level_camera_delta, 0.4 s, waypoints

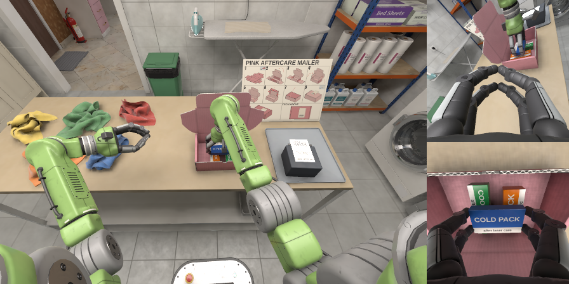R 36 627 464, 0 99 13, -100 0 -5, 90, tips 18 -54 147, 18 52 147, -18 52 147, -18 -54 147. L -242 486 412, 78 35 53, 29 54 -79, 0, tips 18 6 146, 18 -7 146, -18 -6 146, -18 7 146. Base. Head -3 52. Camera 1506, 0 78 62, 100 0 0

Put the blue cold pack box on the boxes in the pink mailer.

R501509500501500500485t500508500i500486500m500485500r500518500 L500500500t500497499i500503498m500503498r500497498 B500500500
